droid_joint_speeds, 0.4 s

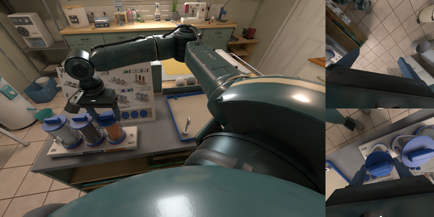R joints 96 34 -96 102 94 -86 113, 448 -118 1047, -1 0 -100, 71 70 0, 75. L joints 140 84 -110 111 -74 115 -150, 330 419 1206, 0 0 -100, 0 100 0, 110. Torso joints 473. Base. Head -45 46. Camera 87 -57 1403, 49 -49 -72, -71 -71 0

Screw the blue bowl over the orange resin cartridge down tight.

[0.04, 0.01, -0.06, 0.02, 0.01, 0.05, 0.65, 0.36, 0.00, 0.00, 0.00, 0.00, 0.00, 0.00, 0.00, 0.00, 0.001, 0.000, 0.000, 0.000, 0.00, 0.00]
